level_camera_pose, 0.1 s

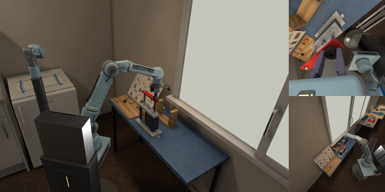R 108 774 1307, 0 100 0, 7 0 -100, 28. Base. Camera 1108, 2 50 86, 100 -3 0
R527694577500600500507500400028 B500500500

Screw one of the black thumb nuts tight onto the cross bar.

R527693575500600500509500400040
